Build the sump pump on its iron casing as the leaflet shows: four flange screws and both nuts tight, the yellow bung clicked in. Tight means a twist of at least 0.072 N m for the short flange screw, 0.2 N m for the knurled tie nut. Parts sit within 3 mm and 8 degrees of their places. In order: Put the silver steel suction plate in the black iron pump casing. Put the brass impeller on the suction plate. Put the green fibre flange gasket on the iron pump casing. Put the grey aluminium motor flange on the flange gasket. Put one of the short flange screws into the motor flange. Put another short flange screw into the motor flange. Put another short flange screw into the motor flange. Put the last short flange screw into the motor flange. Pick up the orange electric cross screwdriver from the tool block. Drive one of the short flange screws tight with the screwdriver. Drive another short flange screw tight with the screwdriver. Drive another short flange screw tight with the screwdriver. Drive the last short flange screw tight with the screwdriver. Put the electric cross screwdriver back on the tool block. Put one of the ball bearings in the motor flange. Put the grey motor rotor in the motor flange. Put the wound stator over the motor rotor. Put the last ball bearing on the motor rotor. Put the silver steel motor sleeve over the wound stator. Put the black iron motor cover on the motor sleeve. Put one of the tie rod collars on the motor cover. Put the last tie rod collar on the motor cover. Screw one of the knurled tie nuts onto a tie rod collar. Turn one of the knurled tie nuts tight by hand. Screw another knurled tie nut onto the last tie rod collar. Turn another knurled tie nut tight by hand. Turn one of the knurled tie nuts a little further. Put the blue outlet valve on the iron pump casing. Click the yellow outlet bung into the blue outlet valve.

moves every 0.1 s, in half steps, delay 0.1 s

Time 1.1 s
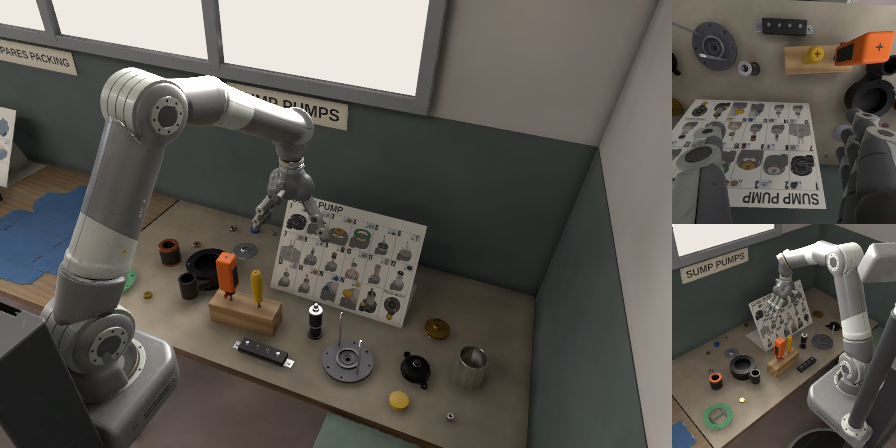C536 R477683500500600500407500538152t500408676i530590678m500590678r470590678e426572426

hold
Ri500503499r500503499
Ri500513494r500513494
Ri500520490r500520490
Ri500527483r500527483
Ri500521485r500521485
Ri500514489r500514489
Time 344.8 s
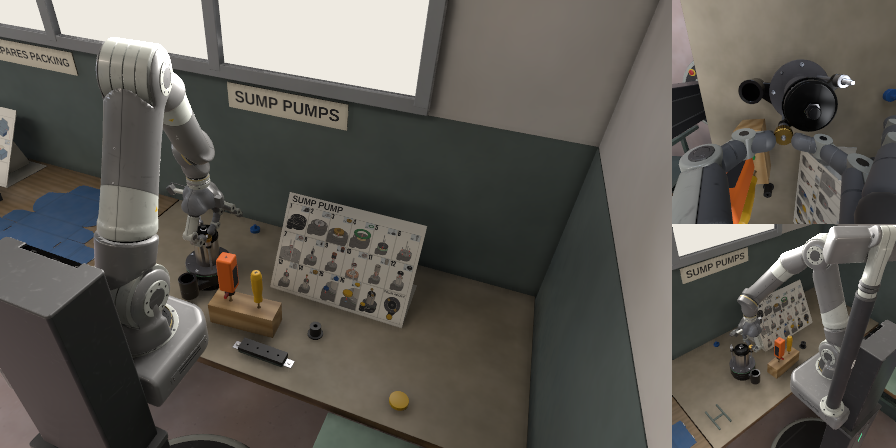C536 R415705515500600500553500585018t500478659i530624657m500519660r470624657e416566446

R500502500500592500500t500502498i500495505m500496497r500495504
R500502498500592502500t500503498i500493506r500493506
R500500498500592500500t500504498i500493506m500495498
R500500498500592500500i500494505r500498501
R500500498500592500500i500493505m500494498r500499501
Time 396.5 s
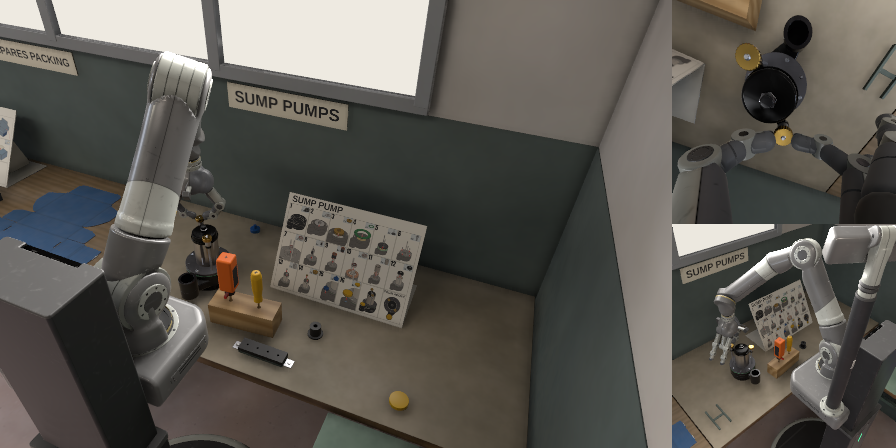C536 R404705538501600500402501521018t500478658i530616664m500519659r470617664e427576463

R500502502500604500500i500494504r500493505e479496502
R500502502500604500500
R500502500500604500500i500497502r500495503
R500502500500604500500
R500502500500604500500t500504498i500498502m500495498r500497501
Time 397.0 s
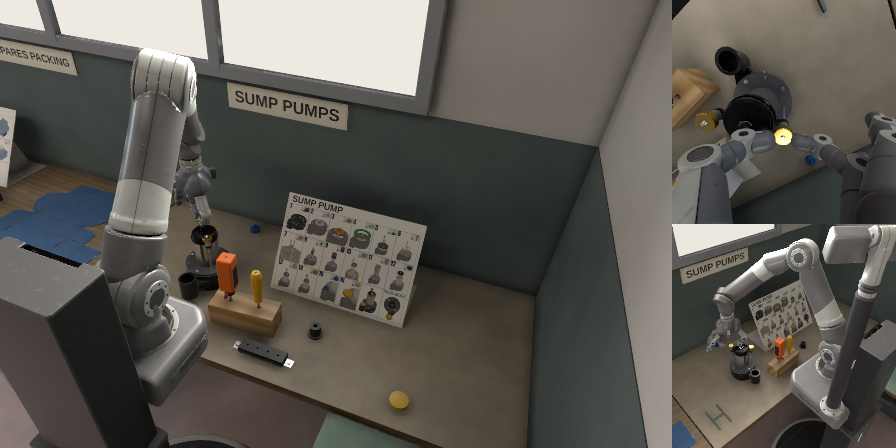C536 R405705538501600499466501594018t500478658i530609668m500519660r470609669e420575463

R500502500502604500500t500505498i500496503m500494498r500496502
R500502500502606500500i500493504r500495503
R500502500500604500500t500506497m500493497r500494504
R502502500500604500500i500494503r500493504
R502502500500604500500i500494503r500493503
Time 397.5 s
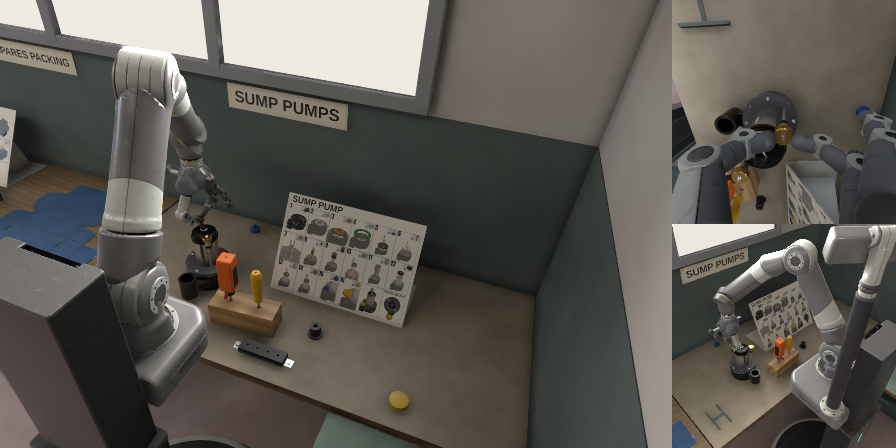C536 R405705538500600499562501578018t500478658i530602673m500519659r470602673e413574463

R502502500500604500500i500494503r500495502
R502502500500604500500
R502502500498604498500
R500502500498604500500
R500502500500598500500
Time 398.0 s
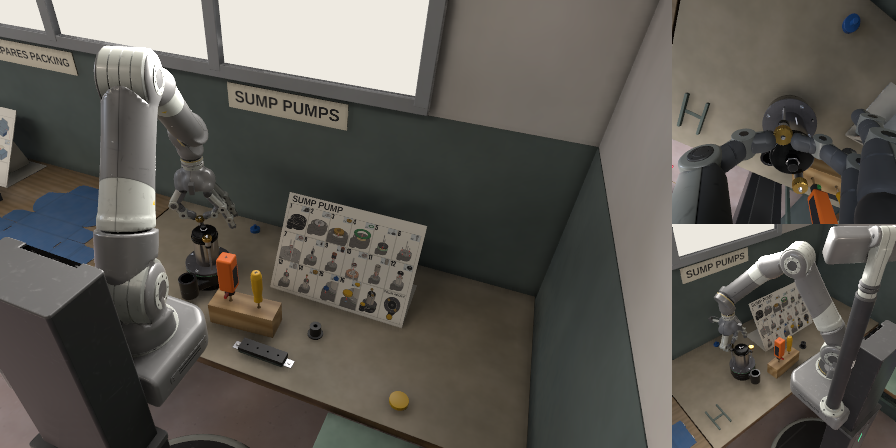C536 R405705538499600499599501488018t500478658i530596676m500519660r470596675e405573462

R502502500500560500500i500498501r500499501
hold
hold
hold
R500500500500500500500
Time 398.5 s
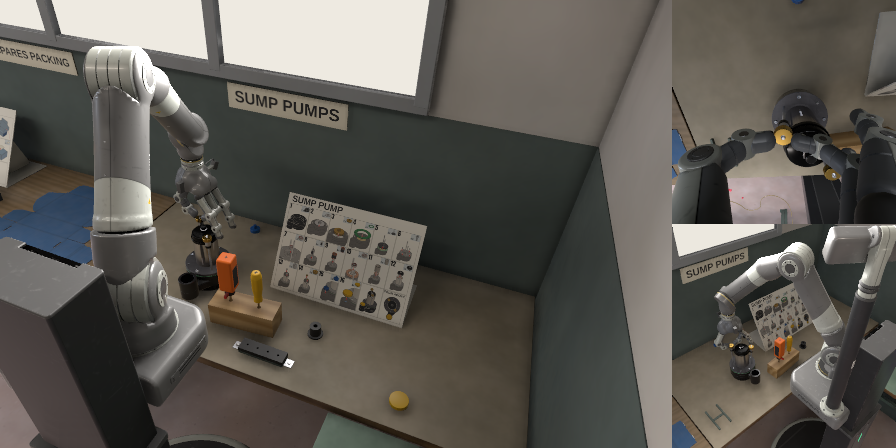C536 R405705538499600499588501453018t500478658i530595677m500519659r470595676e403573462

hold
hold
hold
R502502500500498500500t500503498m500496498
R502502500500490500500t500501500m500499500
R502502500500454498500t500499500m500501500
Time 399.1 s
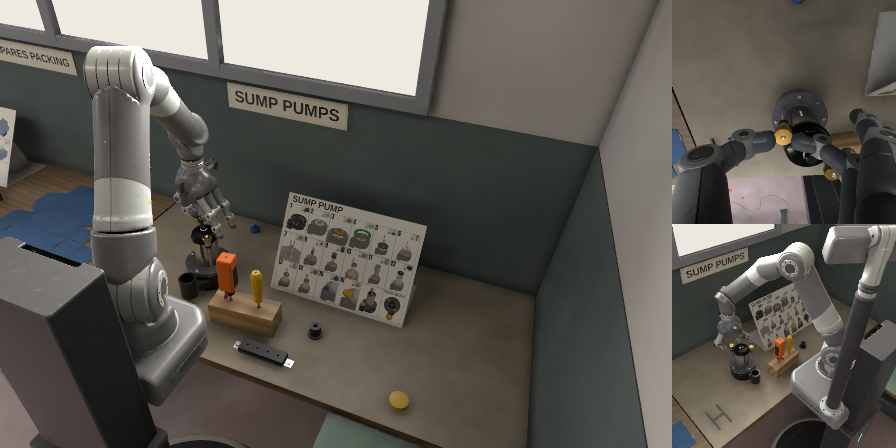C536 R405705538499600499589501454018t500478658i530594677m500519659r470595676e404573462

R502502500500416500500t500497500m500503500
R502502500500398500500
R502500502500394500500
R500500502500396500500
R498500502500396500500i500506497r500505497
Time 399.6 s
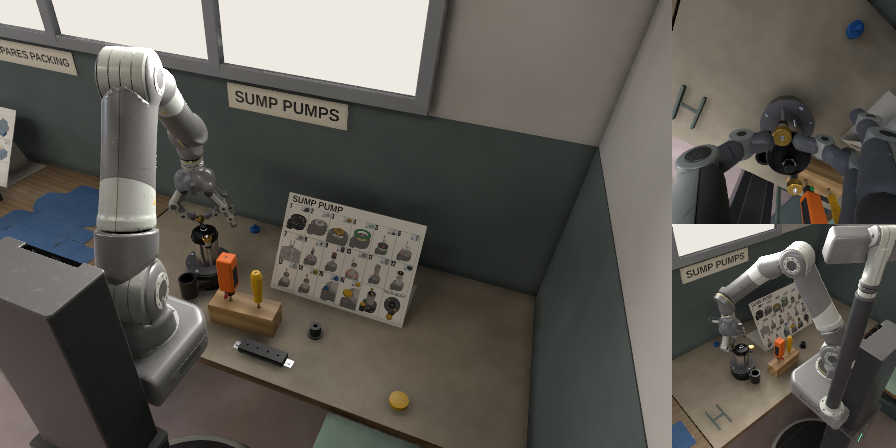C536 R405706538500600499593500536023t500475658i530594677m500521660r470595676e410574463

R498500500500394500500t500501500i500513493r500512494
R500500500500396500500i500517491r500516491
R500500500500396500500i500518489r500516490
R500500500500396500500i500515489r500515489
R498500500500396500500r500511492
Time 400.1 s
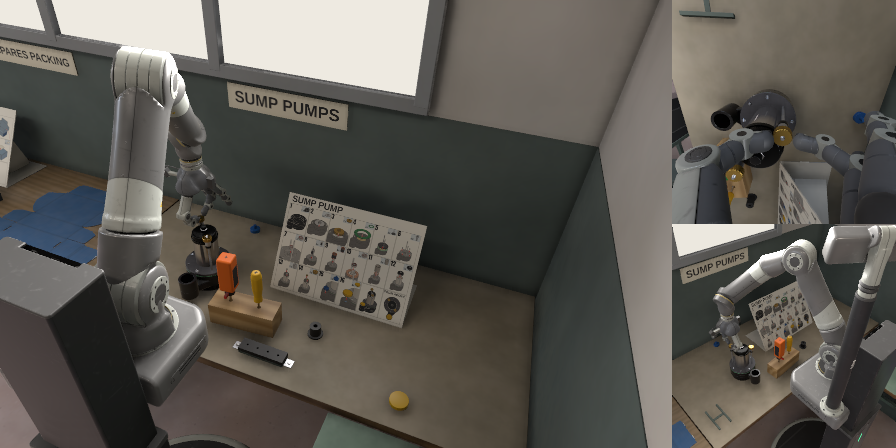C536 R405706539501600500518500598023t500476658i530614666m500521660r470613666e416574463

R498500500500396500500
R500500498498396500500
R504504499498396500500
R502502500500396502500
R500502498500396502500i500501499r500500499e537508499
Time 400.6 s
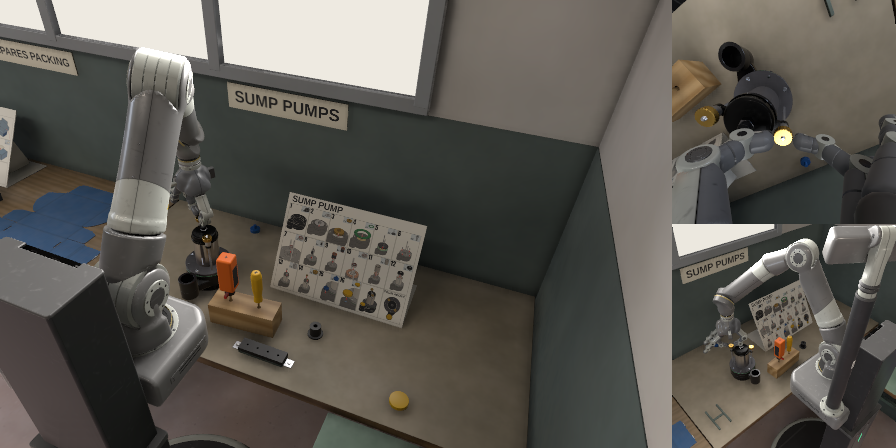C536 R404706538501600500426501567022t500476658i530621660m500521660r470622660e423575463

R500500498500396500500i500502499r500501499
R500500498500396500500i500502498r500503498
R498500498500396500500i500502498
R500500498500396500500r500501499
R502500498500396500500
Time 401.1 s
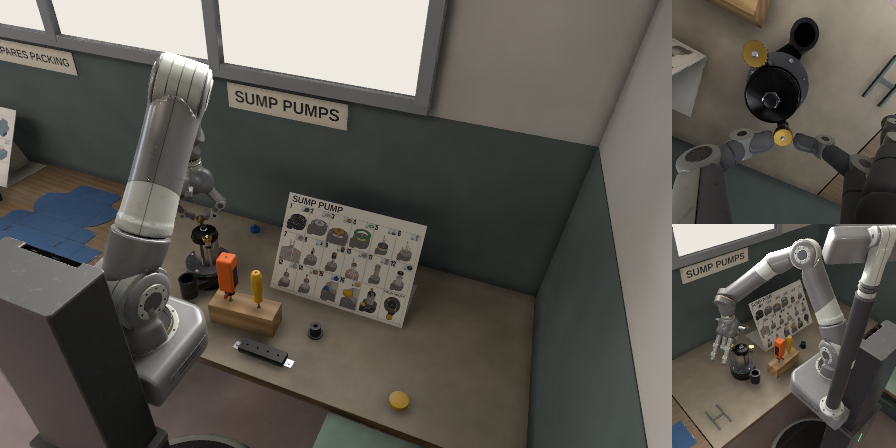C536 R404705538501600501404501472022t500476658i530623658m500521660r470624658e432578463

R502500500500404500500r500502498
R500500500500442500500r500503497
R498500500500482502500
hold
Rr500504496
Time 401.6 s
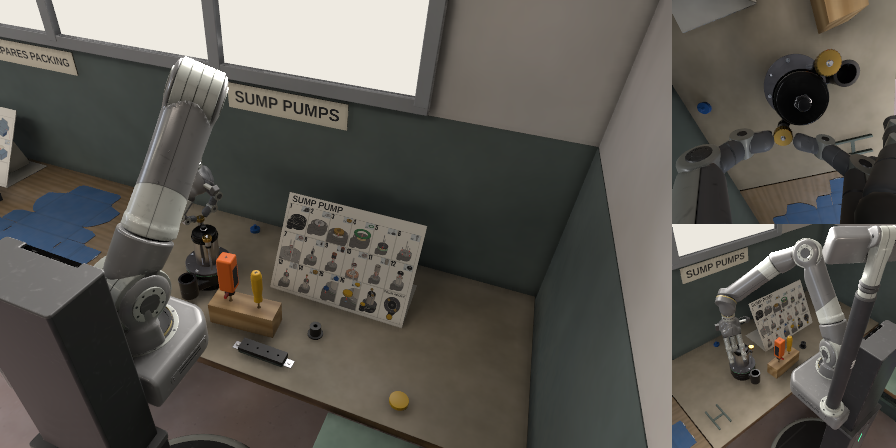C536 R404705538500600501435500424022t500476658i530624657m500521660r470622660e436579463

Rt500504500m500496501r500503497
Rt500505500
R500500500500510500500t500505500m500495500
R500502498500546500500t500500499m500498499r500503497
R498502498500584500500t500502498i500497503m500495497r500502498
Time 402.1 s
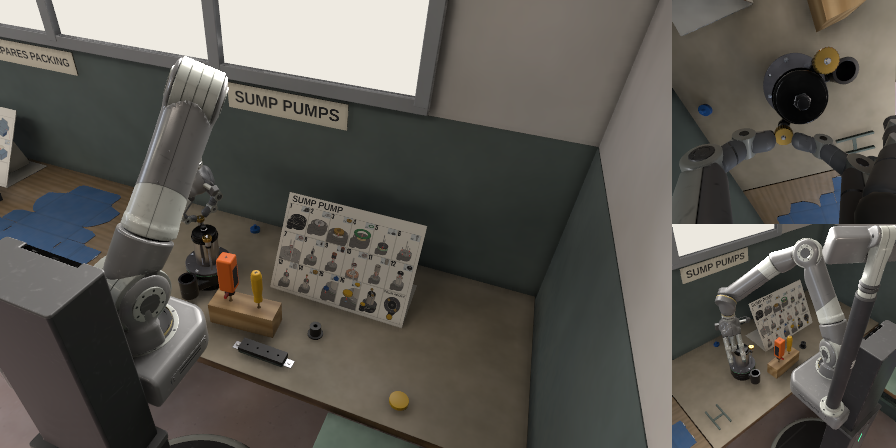C536 R405705538500600501423500436018t500478659i530624657m500520661r470621660e435579463

R498502500500602500500i500495505r500499501
R500502502500604500500i500493506r500497502
R500502502498604500500i500492506r500497502
R500502502498606500500i500495504r500497502
R502502500500604500500i500494504r500494504
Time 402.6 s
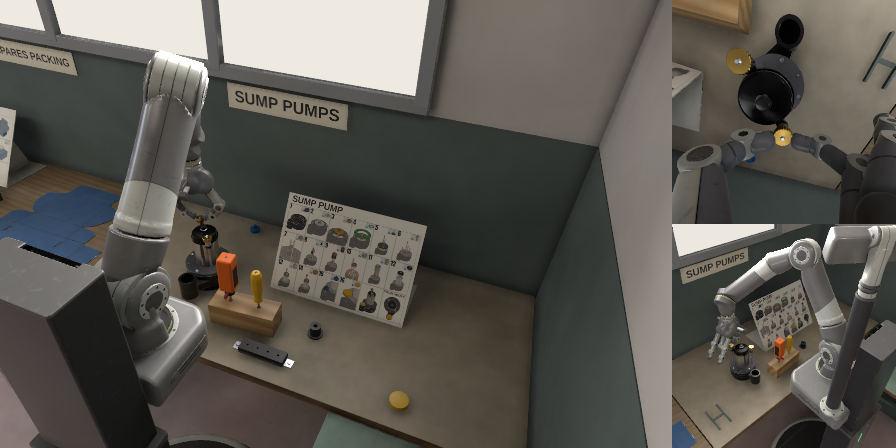C536 R404706538501600500405501531018t500477658i530616664m500518659r470617664e426576463

R502500500500604500500i500494504m500497499r500493505
R502500500500604500500
R502502502500604498500i500496502r500495503e479496502
R502502500500604498500
R500504500502606500500t500504498i500497502m500494498r500497502
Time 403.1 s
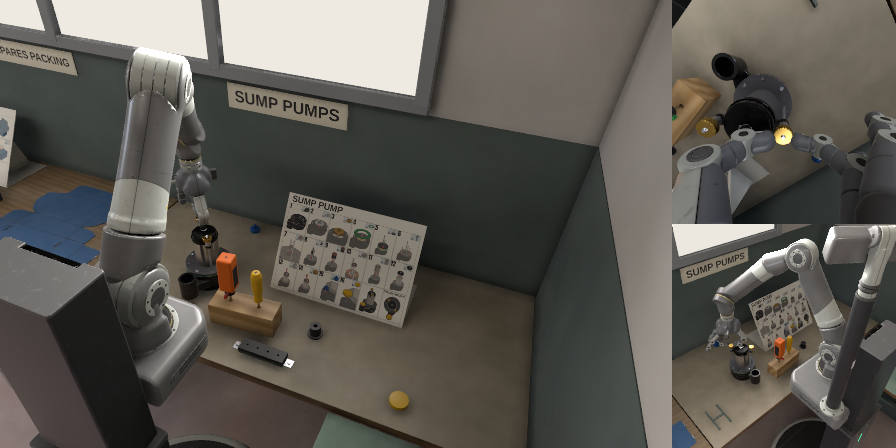C536 R405705538501600499476501597018t500477658i530608669m500519660r470608669e419575463

R500504500502604500500t500505498i500495503r500496503
R500502500500604500500i500493504m500493498r500493504
R500502500500604500500i500492504m500492497
R500502500500604500500i500493504r500495502
R500504500500604500500i500494503m500493497r500495502
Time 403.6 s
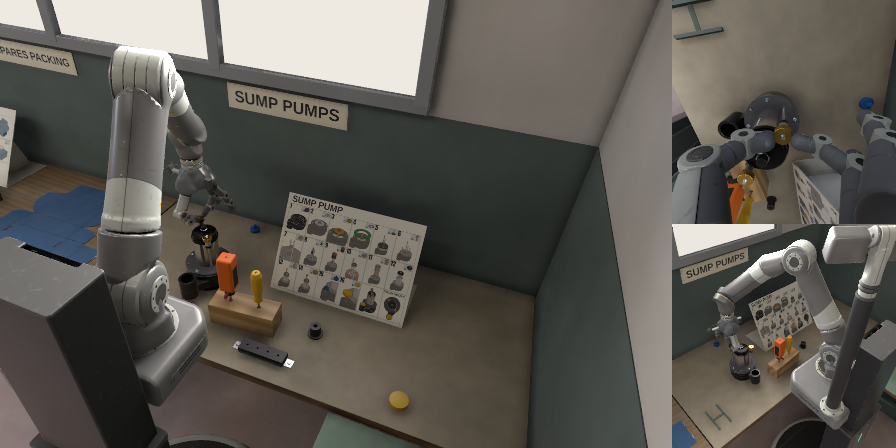C536 R405705538500600499570501571018t500477658i530599674m500518660r470601674e412574463

R500504500500604500500r500495502
R500502500500604498500
R500502500500604498500
R500504500500604500500
R500504500500596500500
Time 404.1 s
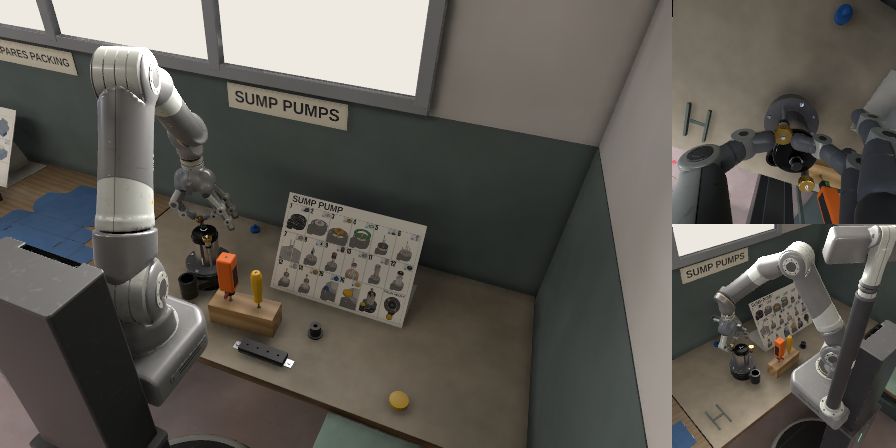C536 R405705538499600499598501478018t500477658i530596676m500518660r470596675e405573462

R502502500500558500500
R502502500500520500500i500499501r500499501
hold
hold
R502502502500496498500t500504498m500495498
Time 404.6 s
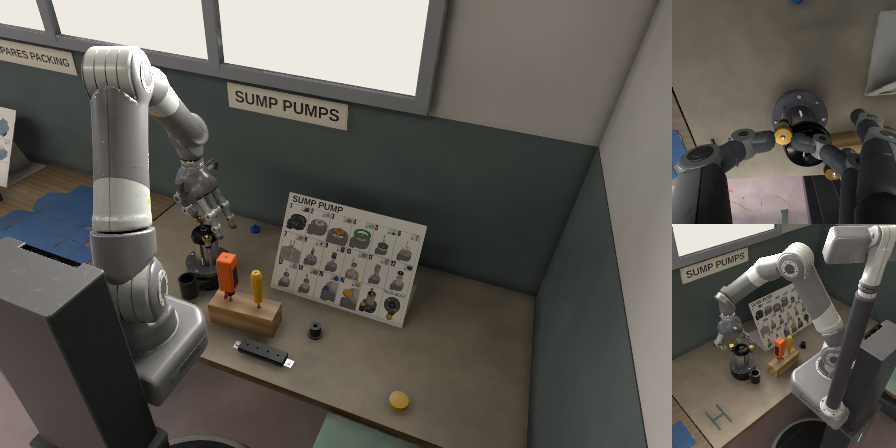C536 R405705538499600500588501452018t500477658i530595676m500518660r470595676e403573462

R502502502500488500500t500501499m500498499
R502502502500452500500t500499500i500501500m500501500r500501500
R502502502500414500500t500497500m500502500
R500502500500398500500m500503500
R500502500500396500500
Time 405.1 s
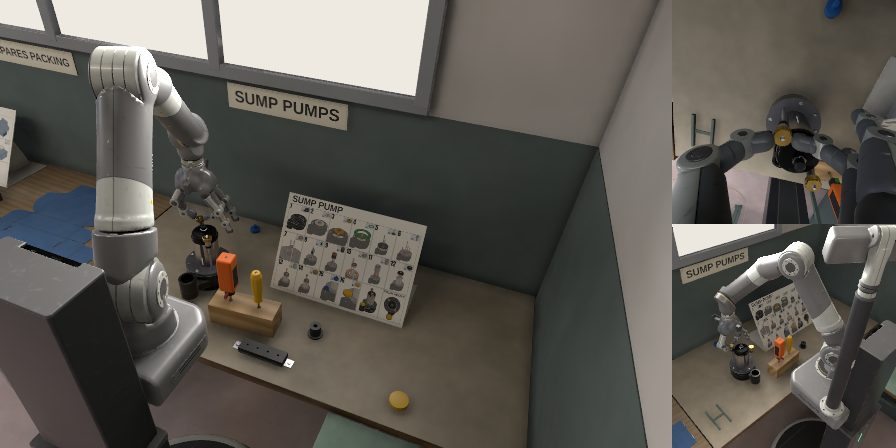C536 R405706538499600499600501506021t500475658i530596676m500520660r470596676e406573463

R500500502500396500500t500499500i500510494r500510494
R500500502500396500500t500501500i500519488r500515491
R498500500500396500500i500520487r500516490e530504502
R498498500500396500500i500516489r500516489
R500498500500396500500i500511492r500513490
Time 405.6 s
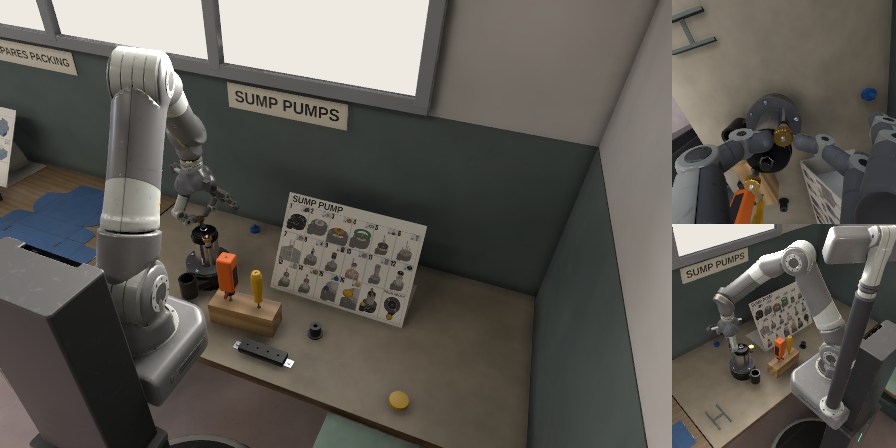C536 R405706538500600499547500588022t500475658i530617663m500521660r470614665e414574463

R500500500500396500500i500507494r500510492
R498500500500396500500m500501500
R498500500500396500500i500502498
R500500500500396500500r500502499
R504504499500394500500
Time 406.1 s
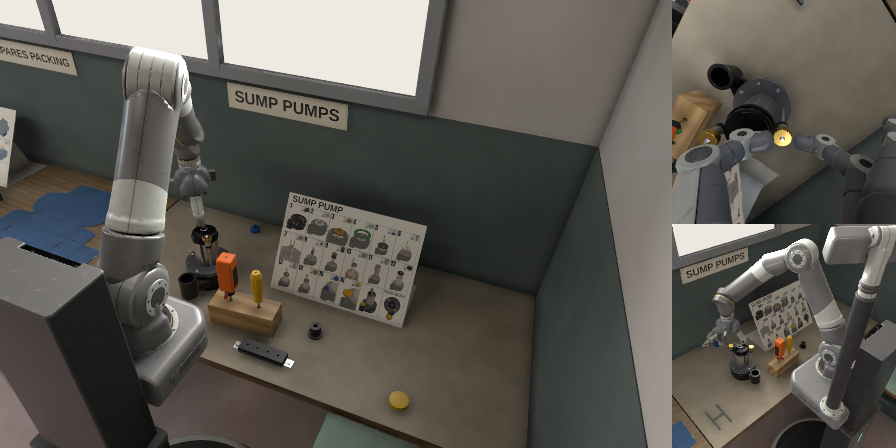C536 R404705538501600500450501586023t500476658i530624657m500522660r470624657e420575463

R502504498500396500500
R498504498500396500500
R498500498500396500500
R500500498500396500500
R500500498500396500500
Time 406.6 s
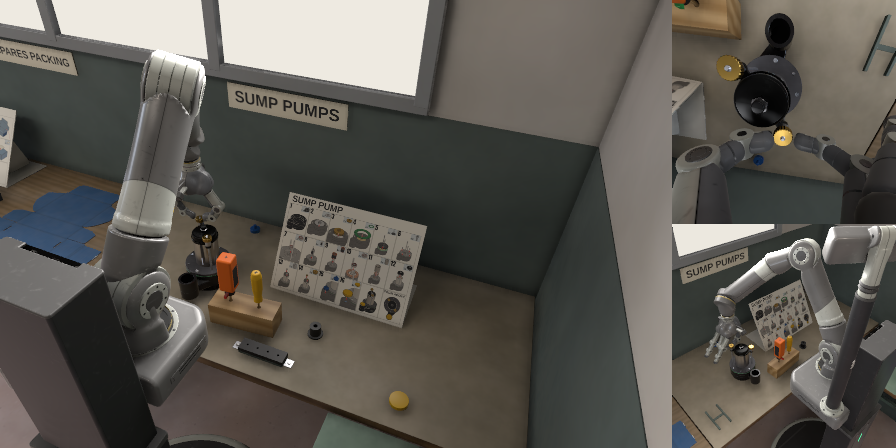C536 R404706538501600501400501502023t500476658i530624657m500522660r470625657e428576463

R500500498500396500500e538512501
R502500500500396500500
R502500500498404500500
R500500500500442500500
R500500500500482500500
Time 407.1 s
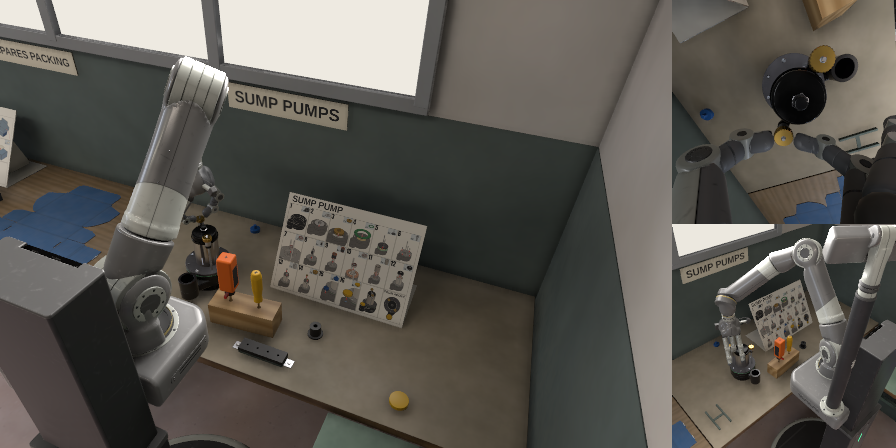C536 R405706538500600501434501425023t500476658i530624657m500522660r470625657e437579463

R500500498
hold
Rt500504500m500496500
Rt500505500
R500500500500510500500t500501500m500495500
R498500500500546500500m500499499
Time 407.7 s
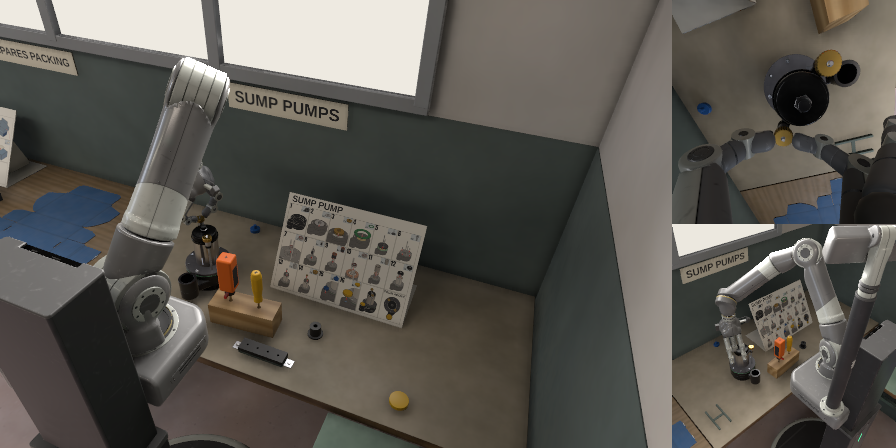C536 R405706538500600501432501427019t500477658i530624657m500520660r470625657e436579463

R498500500500584500500t500502498i500498502m500496498r500498502
R498502502500600500500t500503498i500493506r500495505
R500502502500604500500m500496499r500493506
R500500502500606500500i500492506r500494505
R500500502500604500500t500504498i500492506m500495498r500494505
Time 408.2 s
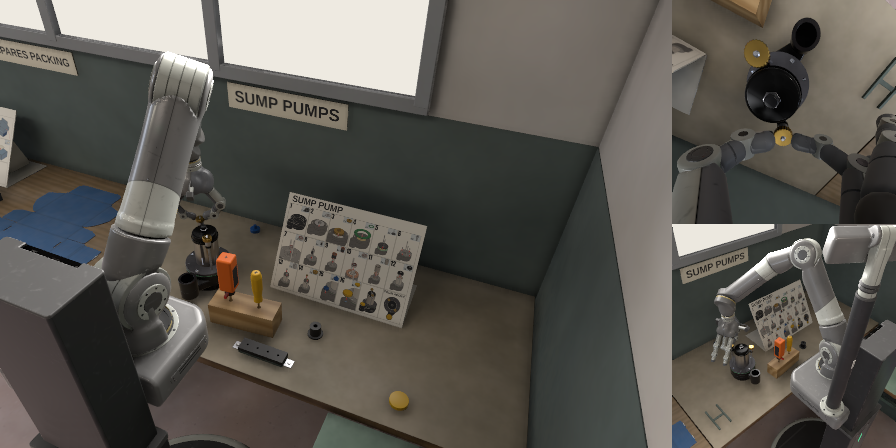C536 R404706538501600500401501511018t500477658i530617663m500519659r470619662e428577463

R500502502500604500500t500505498i500492506m500494498r500493505
R502502502500604500500i500492505m500493497r500493505
R502502502500604500500i500492505r500494504
R502502500500604500500i500492505r500493505
R500502500500606500500i500492505r500493505
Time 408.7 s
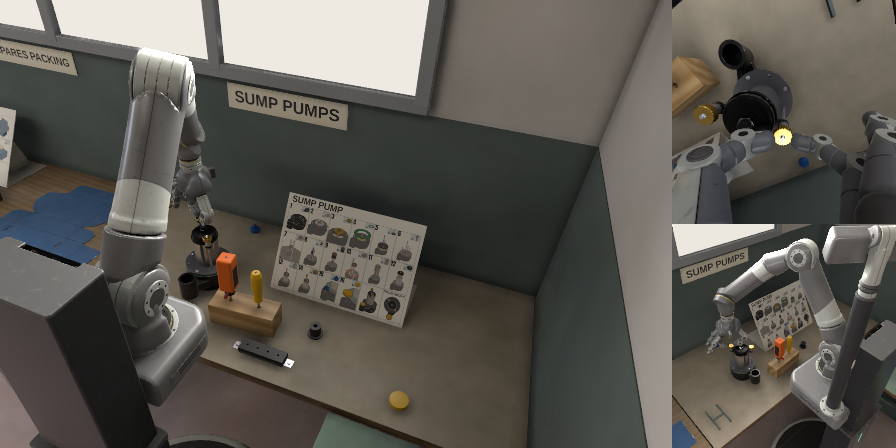C536 R405705539501600499456501590018t500477658i530605671m500519660r470609669e420575463

R498504500502606500500
R498504500502604500500t500506498i500496502m500492497r500500499
R498504500500604500500
R498504500500606500500
R500504500500606500500t500506497i500498501r500505497
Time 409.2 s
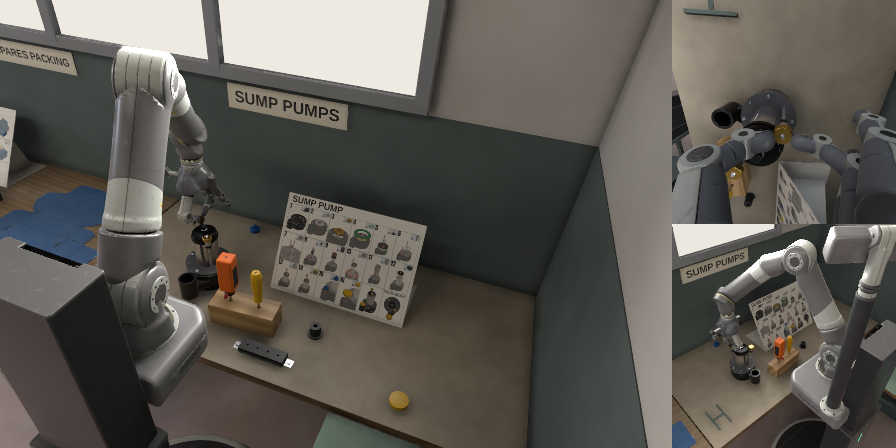C536 R405705538500600499554501584018t500477658i530599675m500518659r470602674e413574463

R500504500500604500500e482500500
R500504500500604498500
R500504500500604498500
R500504500500604500500
R500504500500604500500
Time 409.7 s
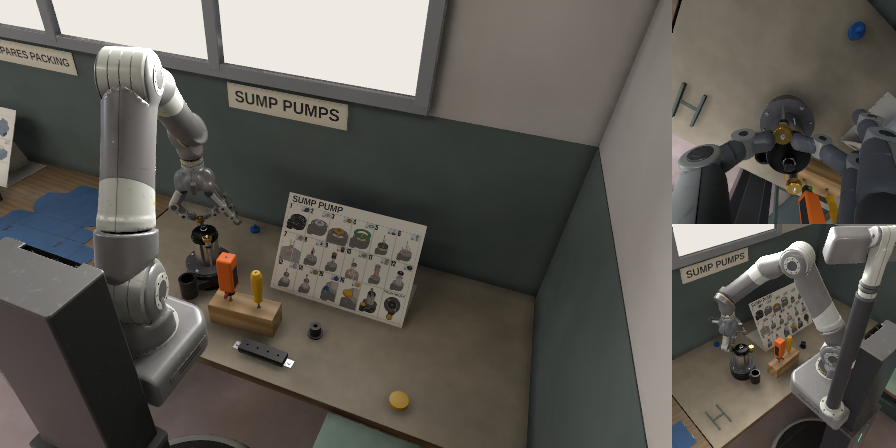C536 R405705538499600499600501498018t500477658i530597676m500518660r470608671e406573462

R500504500500596500500
R500504502500560500500
hold
R502504502
hold
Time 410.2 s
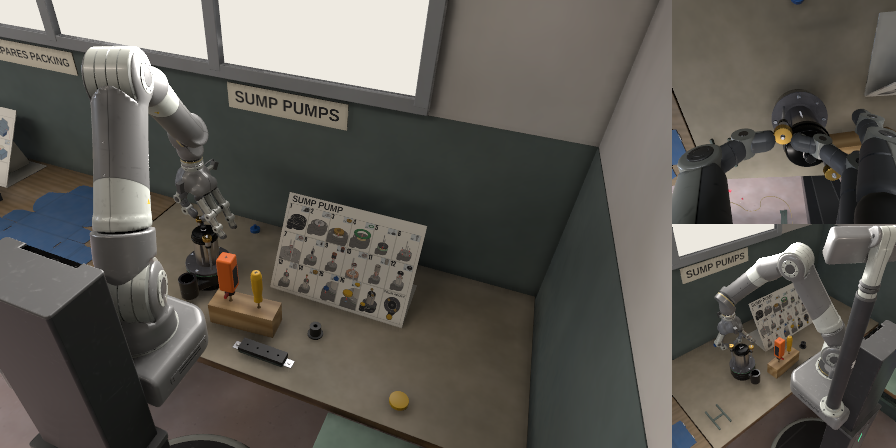C536 R405705538499600500588501453018t500477658i530597676m500519660r470608670e403573462

Rt500505498m500494498
R502502502t500502499m500498499
R502502502500490500500t500499500m500501500
R502502502500452500500t500498500m500502500
R502502500500412500500t500496500m500503500
R502500500500394500500t500498500i500506497m500503500r500504497
R500500502500390500500i500516491r500508495
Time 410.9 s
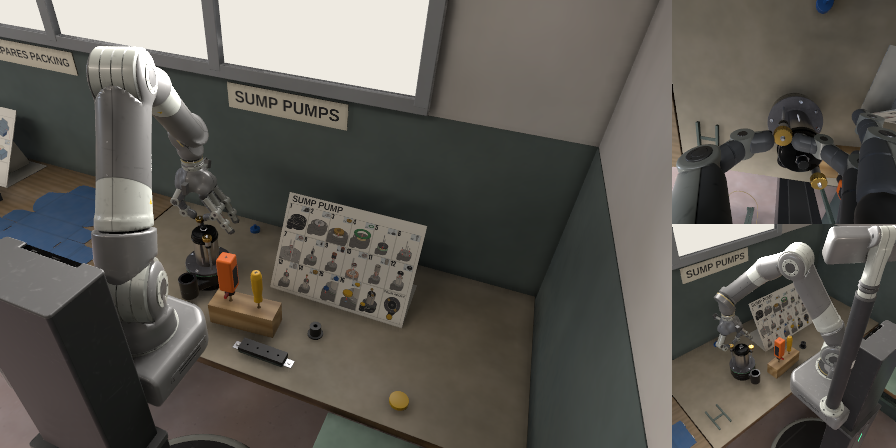C536 R405706538499600500600501498023t500475658i530597676m500521660r470608670e407573462

R500500502500392500500i500516490r500506496
R500500500500392500500i500513491r500511491
R500500500500392500500r500510492
R498500500500392500500i500507494r500509492e532504502
R498500502500392500500i500507495
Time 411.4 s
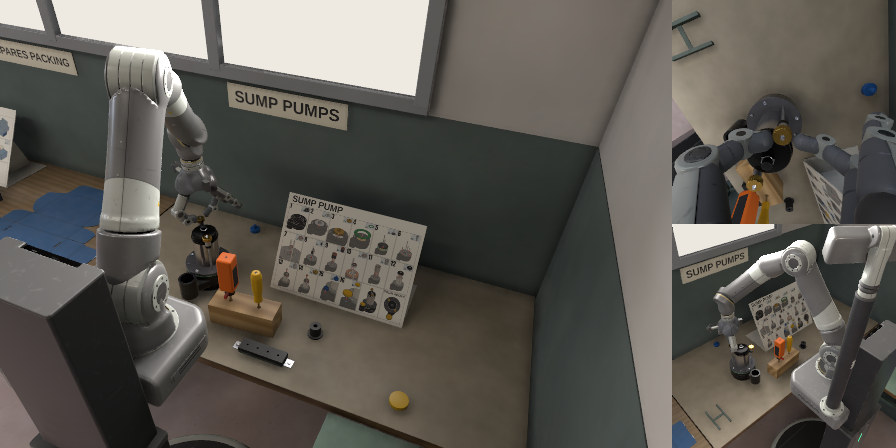C536 R405706538500600499551501586024t500475658i530613667m500522660r470621660e414574463

R500500500500392500500i500505496
R498500500500392500500i500506496
R498500500500392500500i500505496r500501499
R504502501500392500500i500505496
R504504499500394500500i500507494
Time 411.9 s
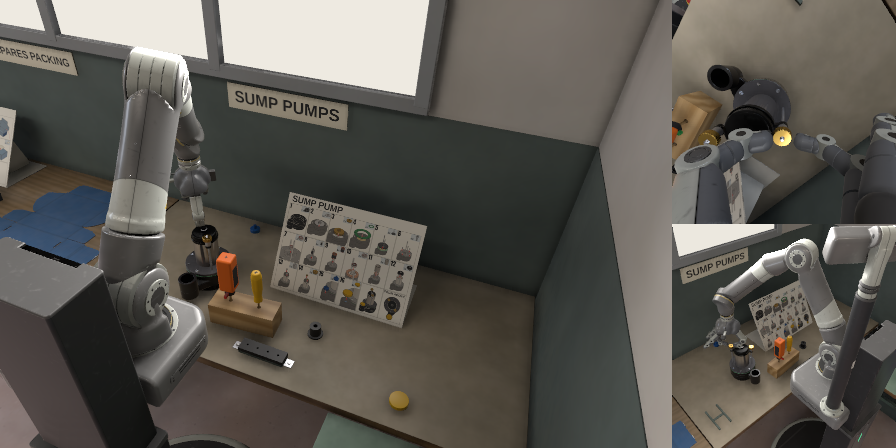C536 R404705539501600500450501587024t500475658i530619662m500522660r470624657e421575463

R502504498500396500500
R498500498500396500500
R500500498500396500500
R500500498500398500500
R500500500500400500500
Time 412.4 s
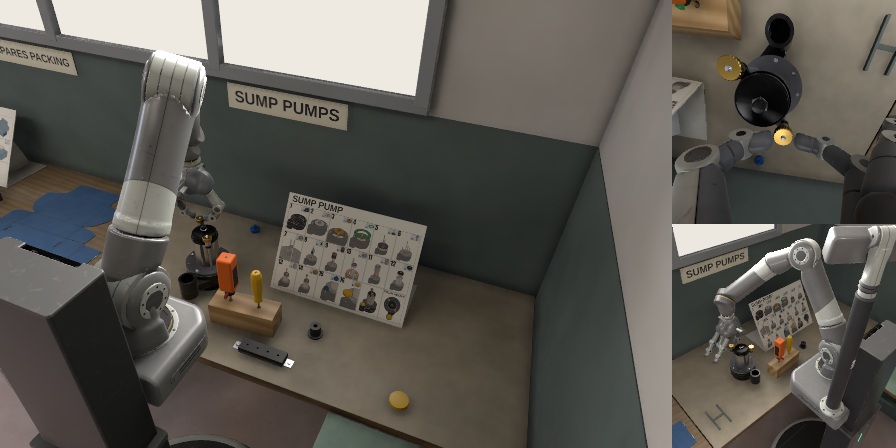C536 R405706538501600501400501503024t500475658i530624657m500522660r470624657e429577463

R500500500500434500500
R500500498500476500500
hold
R500500500
Rt500503500m500498501
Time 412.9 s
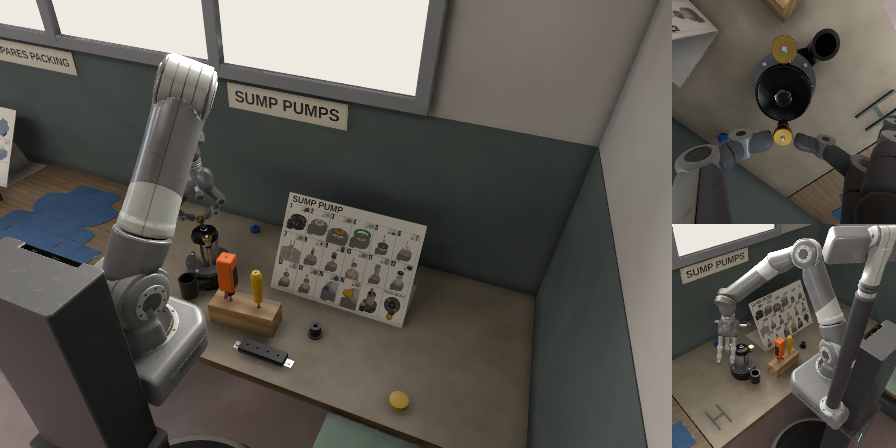C536 R404706538501600501407501463024t500475658i530625657m500522660r470624657e432577463

Rt500505500m500496501
R500496500500502500500t500505500m500495500
Rt500504500m500495500
R500498500500504500500t500499499m500494499
Rt500505496i500499501m500490495r500498502
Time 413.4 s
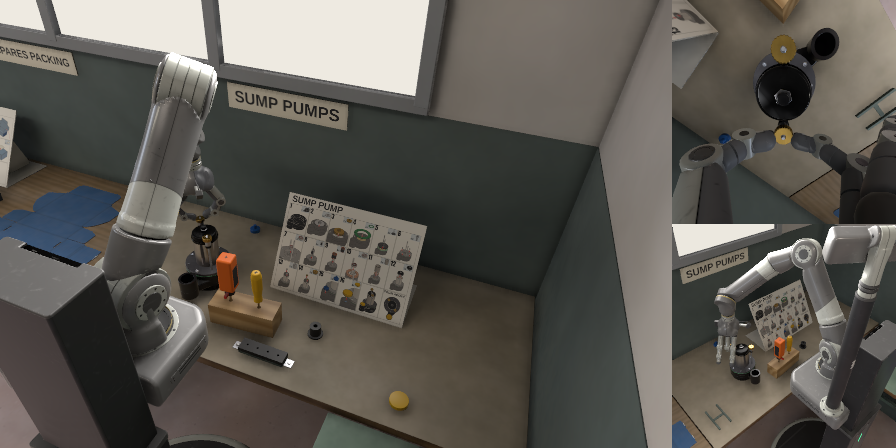C536 R404705538501600501406501465017t500478659i530625657m500519661r470624657e431577463

R500500500500506500500t500514491i500496504m500478486r500495505
R502500500500534500500t500521486i500492507m500469477r500493506
R502500500500572500500t500521486i500491507r500492506
R500500502500594500500t500523486i500492506m500466476r500492506
R500500502500602500500i500492506r500492506
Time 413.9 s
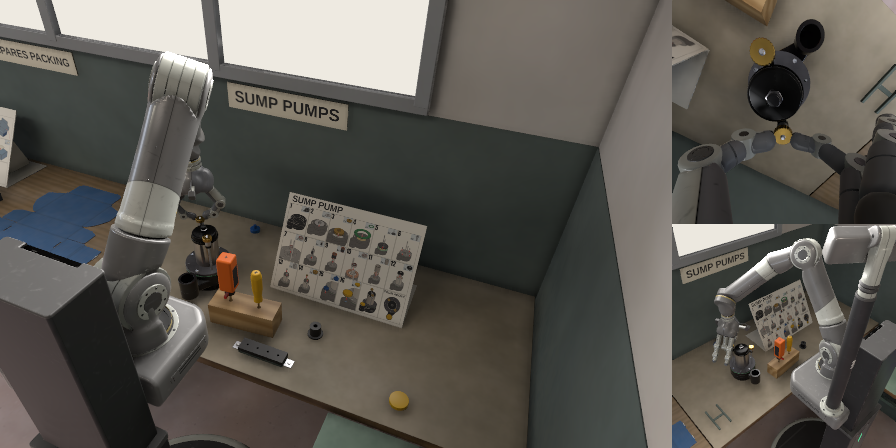C536 R404705538501600501400501503017t500478658i530616665m500518661r470616664e427576463

R502500500500602500500i500492505r500492505
R502500500500602500500i500492505r500492505
R502500502500580500500i500494504r500492505e487498502
R502500500500552500500i500493504r500492505
R500500500500540500500i500495503r500492504
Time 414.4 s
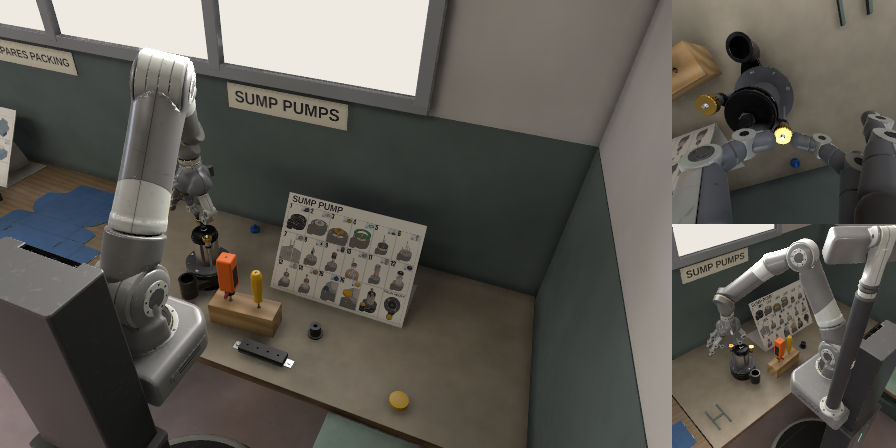C536 R405705539501600500436501577017t500478659i530605672m500518661r470604672e422575463

R500500500500484500500
hold
Ri500499500r500496501
hold
Ri500498500r500498501
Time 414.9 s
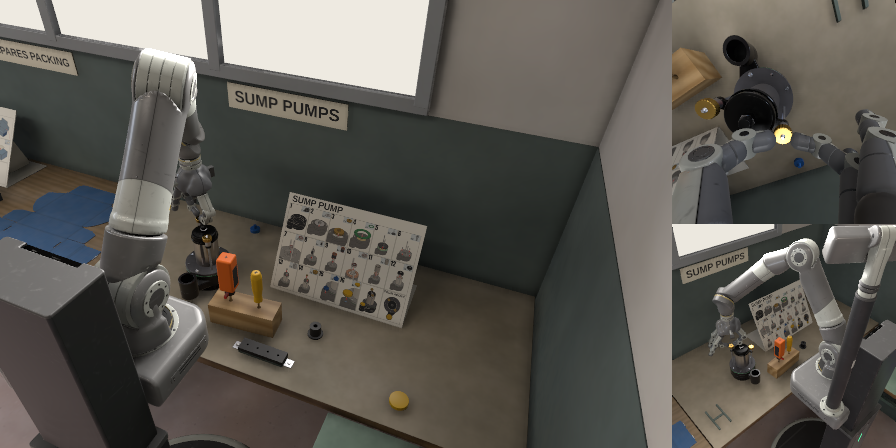C536 R404705539501600500433501575017t500478659i530600674m500518661r470595676e422575463

Rt500512493i500499500m500481489r500501500
Rt500499500i500501500m500499500r500502499
Rt500498500m500501500
Rt500497500m500503500
Rt500496500m500505500
Ri500509495m500505500r500510495
Rt500499499i500515491m500503499r500519490
Ri500513491m500501499r500517490
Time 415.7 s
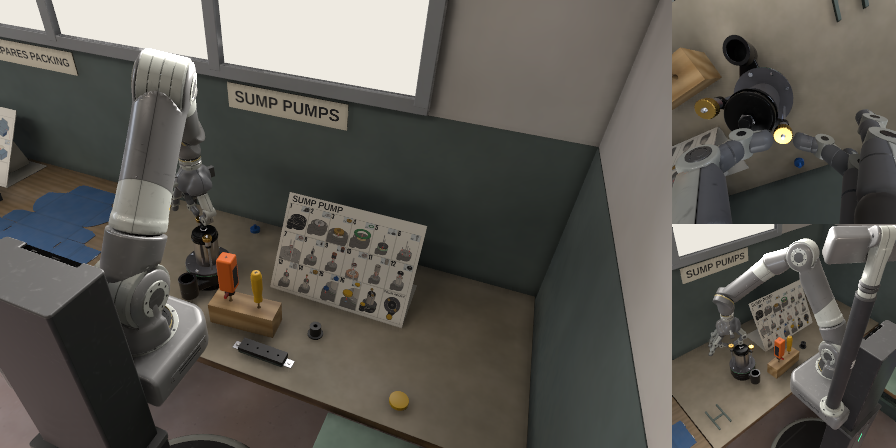C536 R405705539501600500434501575026t500474659i530606671m500523661r470602673e422575463

R500492500t500501499i500510493r500515489
R500478500i500509492r500511491
R501472496500506500500i500509493
R504476491500514500500r500505496
R510480482500526500500i500504497
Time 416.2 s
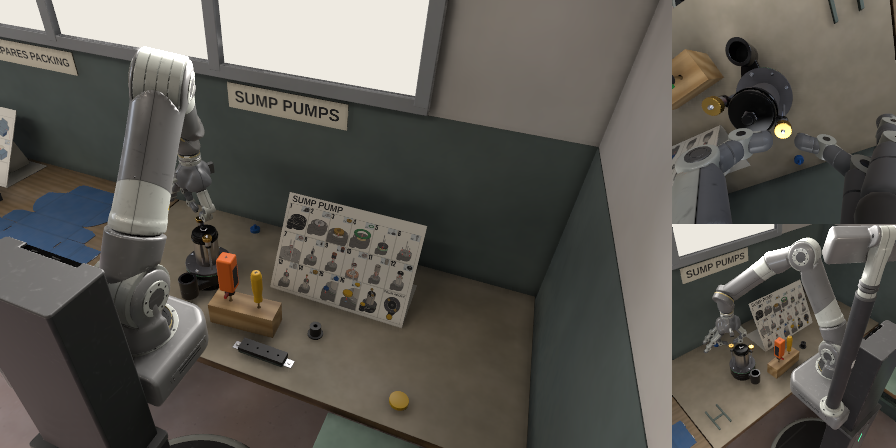C536 R405701538501600500436501577025t500475658i530622659m500523660r470623658e421573460

R519476467500544502500
R523476454500556502500
R523482445500562500500
R523492443500560500500
R523498443500558500500
